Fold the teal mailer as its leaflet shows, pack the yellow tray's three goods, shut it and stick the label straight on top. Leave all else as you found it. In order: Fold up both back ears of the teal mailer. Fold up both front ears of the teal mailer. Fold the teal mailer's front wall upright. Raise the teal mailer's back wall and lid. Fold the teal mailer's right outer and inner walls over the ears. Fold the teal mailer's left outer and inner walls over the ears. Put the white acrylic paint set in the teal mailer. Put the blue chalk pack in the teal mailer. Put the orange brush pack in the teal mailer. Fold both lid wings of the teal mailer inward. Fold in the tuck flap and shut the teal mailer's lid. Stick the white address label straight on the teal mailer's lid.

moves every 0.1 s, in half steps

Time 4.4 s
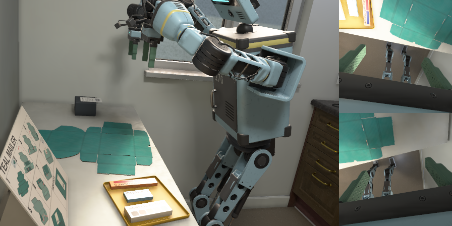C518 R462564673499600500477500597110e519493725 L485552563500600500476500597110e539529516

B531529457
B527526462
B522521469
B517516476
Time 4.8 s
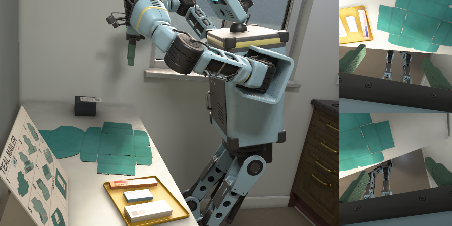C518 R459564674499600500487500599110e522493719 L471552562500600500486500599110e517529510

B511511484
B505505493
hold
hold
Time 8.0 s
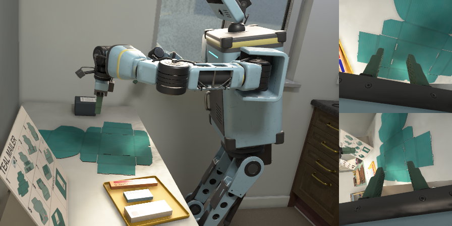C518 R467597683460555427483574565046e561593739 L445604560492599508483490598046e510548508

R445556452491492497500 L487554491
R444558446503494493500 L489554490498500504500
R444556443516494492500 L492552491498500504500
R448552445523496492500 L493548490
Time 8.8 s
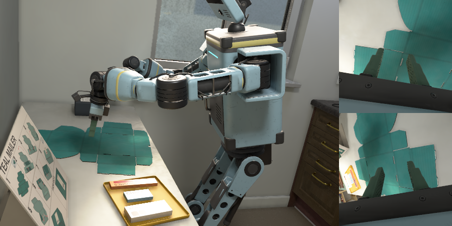C518 R445619661474578442486556582046e530596723 L442626556486599507485491599046e512560509

R463532457533498493500 L498544489
R466530458533498493500 L498536494499502503500
R466526458533498493500 L501518497
R466524458532498494500
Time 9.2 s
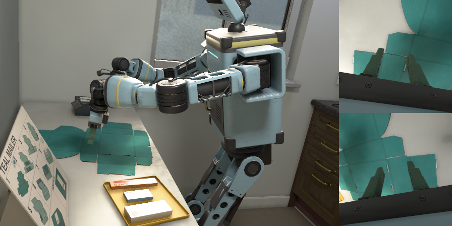C518 R437625651480591463487535593046e515593710 L442632555485599506487492599046e512563509

R467524460532498494500
R470524460533498493500 L500500500
R470520460533496493500
R475516469529498493500
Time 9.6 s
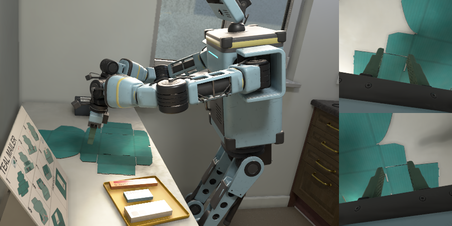C518 R430630642487598486486512598046e503587693 L442632555485599506487492599046e512563509

R487506484515500497500
hold
R501500502
R500500500500500500500
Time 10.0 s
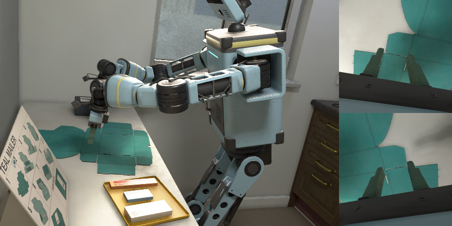C518 R429631642487599490487508599046e501586688 L442632555485599506487492599046e512563509

hold
hold
R500538504500498493500 L500538500500500493500e494510520
R501576509502498484500 L500574500502502484500e488528541
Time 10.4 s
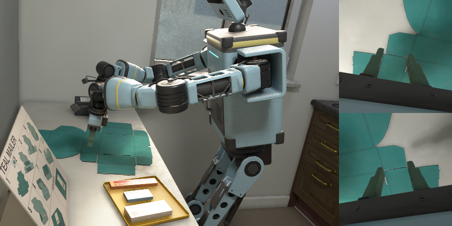C518 R430636642491599491486508599046e501585687 L442638555489599506486492599046e512564510

R501592509502500482500 L500590500502502482500
R497582507502500484500 L499582498502502484500
R499560506502500492500 L501560497501502490500
R501538502 L502540499
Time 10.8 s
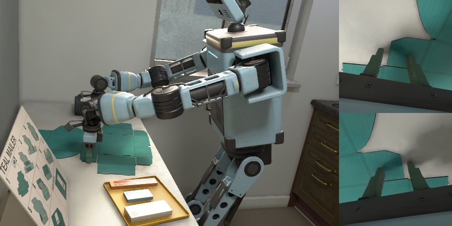C518 R429652644501600492487508599046e499586678 L442653555499600508487492599046e510573522

R501520502 L500518500
hold
hold
R502506492 L499506510
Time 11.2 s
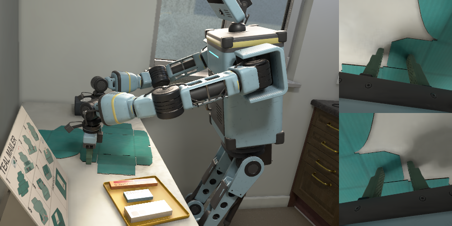C518 R429652644500600493487507599046e499586676 L442653555499600507487493599046e510573523

R504502483 L499502517
R504502473 L498502527
R504502473 L498502530
R502500482 L497500521
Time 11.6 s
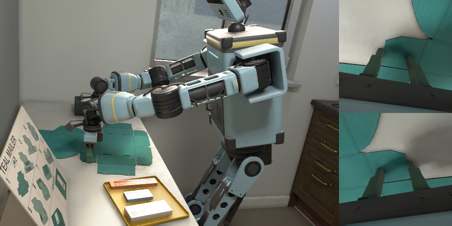C518 R430653641500600494487506599046e499586675 L442654557499600506487494599046e509573525

R501496487 L498496516
R501484487492500498500 L498484516508502502500
R502468484489500498500 L498468518514502503500
R504454476484498498500 L497452525517500504500
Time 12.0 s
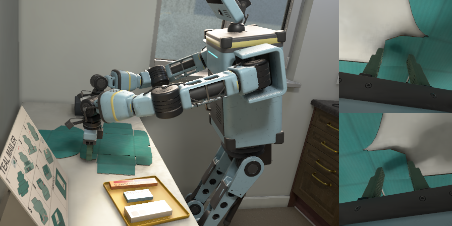C518 R430648640501600491488509599047e499586676 L442649558499600510487490599047e509572523

R505450471482498498500 L498448530517500504500e500478478
R505460471484500498500 L499460532516502502500
R504482481484500498500 L500482522517502501500
R499524513473498496500 L504524488525500503500
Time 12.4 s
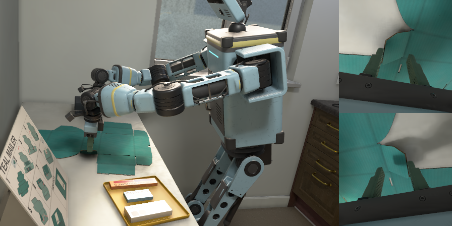C518 R430642638502598480487520597046e499585679 L441643560497598520488480597046e510569519

R494554539465498494500 L507554462534500504500
R496544524463500495500 L503544479538500504500
R498508494465502497500 L496506505537500505500
R502482484467500497500 L497480514532500505500
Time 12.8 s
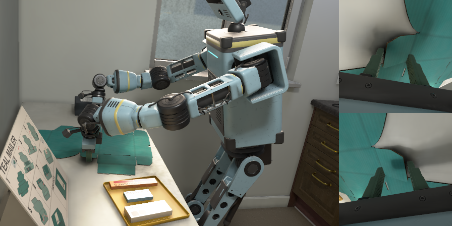C518 R430648640506589454489546588046e501588682 L442649558495589546489454588046e516577513

R504466488473500496500 L500466512527500504500
R502454482484500498500 L499454520517500504500
R505454471497500499496 L497454528504500500496
R507462462507500500500 L496460538492500498500e483472506
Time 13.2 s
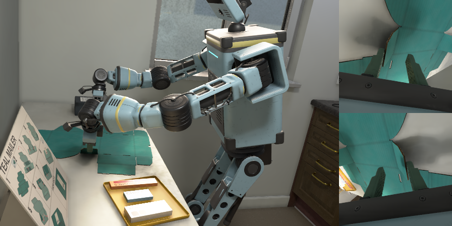C518 R430639636506585447489553584042e502588684 L441639562493584553489446584042e517577510

R508472457513500501491 L496472545484500498491e478470517
R508484450517500501500 L495486551482500498500
R509496447517500501494 L494498554483500496494
R507508445511500502500 L494508554
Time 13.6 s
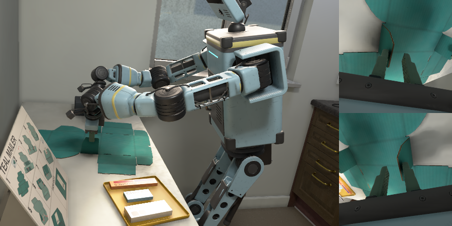C518 R432636626506590457489543589028e500587678 L440637572494590543488457589028e512572517

R507520448 L494520549497500499500
R506532453 L494534547
R504542459 L494542542
R504550469 L495550532
